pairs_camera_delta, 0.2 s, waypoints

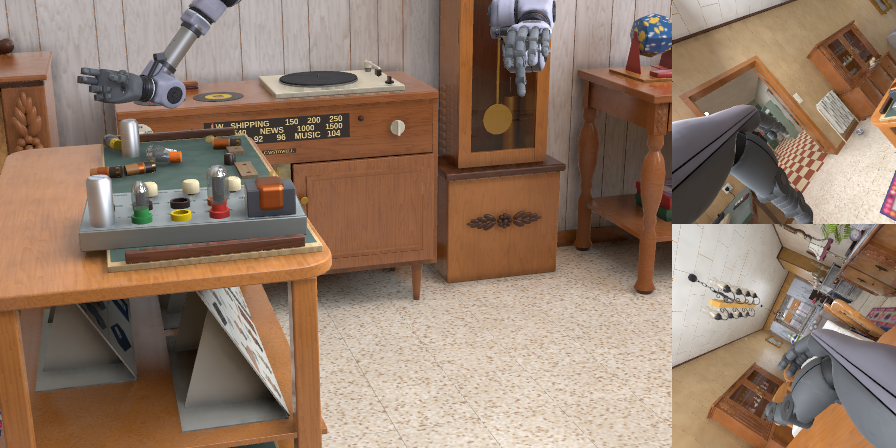R -541 -336 2289, -12 8 -99, -99 -10 11, 47, tips 15 16 124, 23 77 125, 5 78 125, -11 40 66, -27 38 60. L 339 -275 1875, -11 95 -30, 29 32 90, 96, tips 15 12 123, 26 -105 124, 5 -106 125, -16 -106 122, -40 -102 103. Base. Camera 573, -2 -95 -31

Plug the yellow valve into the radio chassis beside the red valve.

R: position x=+0 y=+12 z=+14 rotation rx=+8.9 ry=-5.0 rz=+9.9 grip=+1 thumb thumb_x=+0 thumb_y=+0 thumb_z=+0 index index_x=+0 index_y=+0 index_z=+0 middle middle_x=+0 middle_y=+0 middle_z=+0 ring ring_x=+0 ring_y=+0 ring_z=+1 little little_x=+0 little_y=+0 little_z=+1 | L: position x=+1 y=+0 z=-1 rotation rx=+0.0 ry=+0.0 rz=-0.1 | base forward=+0 left=+0 turn_left=+0.0
